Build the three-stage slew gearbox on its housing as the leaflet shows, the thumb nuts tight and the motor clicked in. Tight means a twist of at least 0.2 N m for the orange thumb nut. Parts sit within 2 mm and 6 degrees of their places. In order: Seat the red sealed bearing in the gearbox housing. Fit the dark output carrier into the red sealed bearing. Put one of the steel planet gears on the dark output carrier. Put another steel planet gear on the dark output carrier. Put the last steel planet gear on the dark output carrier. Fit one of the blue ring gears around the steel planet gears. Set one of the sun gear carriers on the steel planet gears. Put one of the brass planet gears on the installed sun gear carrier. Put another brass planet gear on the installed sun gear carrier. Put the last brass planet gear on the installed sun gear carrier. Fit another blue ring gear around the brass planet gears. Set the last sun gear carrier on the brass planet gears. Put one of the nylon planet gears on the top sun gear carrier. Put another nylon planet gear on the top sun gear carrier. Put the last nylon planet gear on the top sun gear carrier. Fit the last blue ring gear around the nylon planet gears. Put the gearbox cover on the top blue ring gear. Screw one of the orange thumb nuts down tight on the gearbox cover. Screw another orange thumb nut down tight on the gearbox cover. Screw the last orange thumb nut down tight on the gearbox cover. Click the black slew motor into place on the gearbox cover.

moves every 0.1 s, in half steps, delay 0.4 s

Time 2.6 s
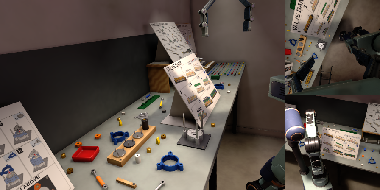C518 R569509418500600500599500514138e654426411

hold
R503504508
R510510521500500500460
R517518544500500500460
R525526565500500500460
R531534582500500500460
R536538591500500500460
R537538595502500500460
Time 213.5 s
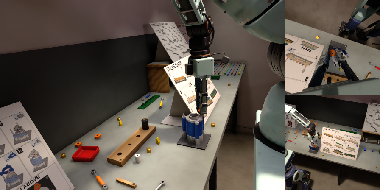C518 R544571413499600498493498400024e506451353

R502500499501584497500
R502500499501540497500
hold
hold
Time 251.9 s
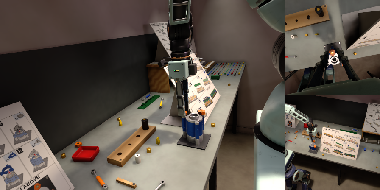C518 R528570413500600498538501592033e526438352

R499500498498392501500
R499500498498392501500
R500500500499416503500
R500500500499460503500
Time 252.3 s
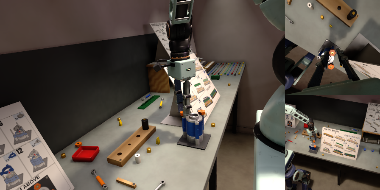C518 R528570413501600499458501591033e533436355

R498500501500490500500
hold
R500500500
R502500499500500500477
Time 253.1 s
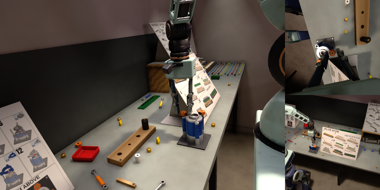C518 R527570413500600498410501543033e538435357

hold
R500500500500524500500
R500500500500568500500e480504491
R501500502502598499500
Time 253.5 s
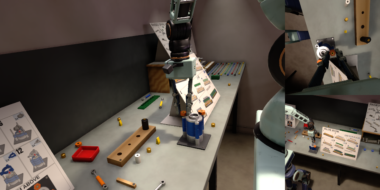C518 R527570413500600498410501543025e538435357

R501500502501606497500
R501500502502608499500
R501500502502608499500
R501500502501608497500e465510489
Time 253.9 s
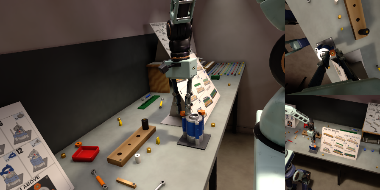C518 R527570413500600498428501570025e537435356

R501500502501608497500
R500500500502610499500
R502498499502610499500e462512484
R502498499501608497500
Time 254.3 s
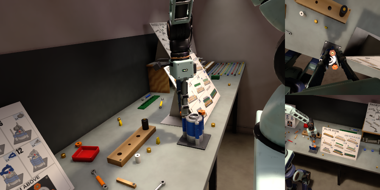C518 R527570413500600498501502600025e531437354

R502498499501606497500
R502498499502608496500
R502498499502608496500e451526481
R502498499501608497500
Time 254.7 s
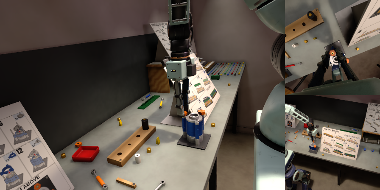C518 R527570413499600498573502568025e524439352

R500498500501606497500
R500498500501608497500e449534482
R500498500501608497500
R500498500501608497500
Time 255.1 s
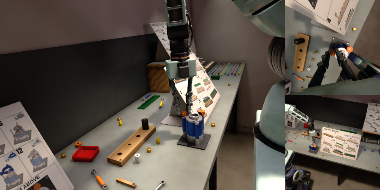C518 R527571413500600498600500494025e515443349

R500498500502610499500e450542484
R500498500503608498500
R500498500502608496500
R500500500501606497500
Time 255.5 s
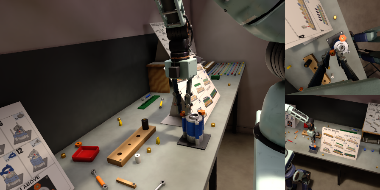C518 R527571413500600498565499424025e505450346

R500500500502608499500e464544492
R500500500503608498500
R500500500503608498500
R500500500503584498500e474536493
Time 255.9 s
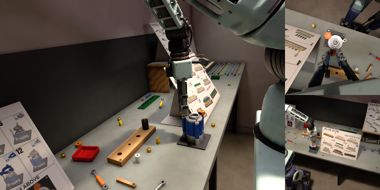C518 R527571413500600498490498400025e495459344

R500500500502540499500
hold
hold
R500500500501500497510
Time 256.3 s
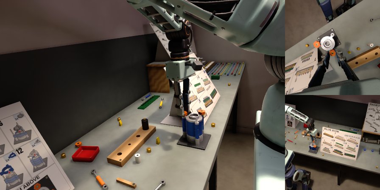C518 R527571413500600498422498437025e488468342

R500500500501500497508
R500500500500500500500
hold
R500500500500492500500
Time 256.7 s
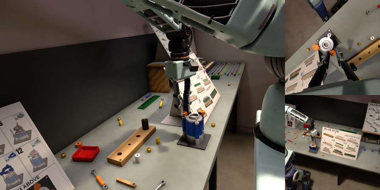C518 R527571413500600498416499445025e487470342

R500500500500454500500
R500500500498414501500
R500500500498398501500e526462505
R500498500498392501500
